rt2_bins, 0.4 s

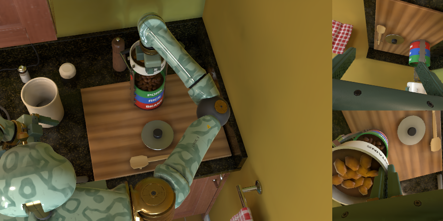R 510 -317 297, 0 0 -100, -100 4 0, 3. L 326 0 256, 3 -71 -70, 100 4 1, 110. Base. Camera -253 -162 1489, 45 -13 -88, -18 -98 5

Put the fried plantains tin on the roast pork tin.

0 130 126 119 127 127 124 255 128 128 128 128 128 128 0 128 128 128
